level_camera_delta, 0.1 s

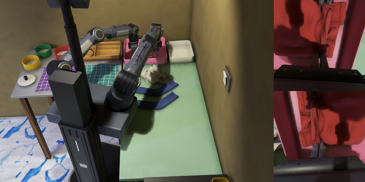R 54 1342 1817, -5 100 0, -1 0 100, 5. L -84 1342 1816, 5 100 -3, 1 -3 -100, 4. Base. Camera 1368, -4 68 73, 100 6 0

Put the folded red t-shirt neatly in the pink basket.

R500501500500500500502 L500500500500500500503 B500500500
